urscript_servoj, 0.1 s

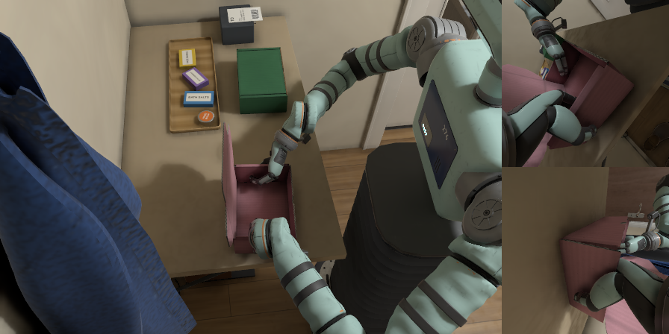R joints 22 42 -42 119 42 -56 -29, 446 -108 888, 73 -8 -68, 4 100 -8, 4, tips 12 30 103, 17 46 104, 4 47 104. L joints 46 46 -52 105 85 -71 -13, 448 100 888, 22 13 -97, -7 99 12, 18, tips 13 -30 103, 18 -61 105, 3 -61 105. Torso joints 297. Base. Camera 457 596 1881, 0 -59 -80, -100 1 -1
servoj([0.3925, 0.7307, -0.7245, 2.0851, 0.7332, -0.9831, -0.5048]) # right
rq_move(242) # right
set_thumb([0.012, 0.030, 0.103]) # right
set_index([0.017, 0.046, 0.104]) # right
set_middle([0.004, 0.047, 0.104]) # right
servoj([0.8110, 0.7942, -0.9109, 1.8395, 1.4772, -1.2454, -0.2266]) # left
rq_move(197) # left
set_thumb([0.013, -0.030, 0.103]) # left
set_index([0.018, -0.061, 0.105]) # left
set_middle([0.003, -0.061, 0.105]) # left
set_torso([0.297])
set_base([0.000, 0.000, 0.0000])

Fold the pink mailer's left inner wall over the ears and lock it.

servoj([0.3776, 0.7287, -0.7269, 2.0676, 0.6967, -0.9339, -0.5374]) # right
rq_move(255) # right
set_thumb([0.016, 0.053, 0.094]) # right
set_index([0.017, 0.034, 0.098]) # right
set_middle([0.004, 0.043, 0.101]) # right
servoj([0.8114, 0.7956, -0.9093, 1.8350, 1.4790, -1.2452, -0.2314]) # left
rq_move(246) # left
set_thumb([0.014, -0.035, 0.101]) # left
set_index([0.018, -0.050, 0.103]) # left
set_middle([0.003, -0.055, 0.103]) # left
set_base([0.000, 0.000, 0.0001])
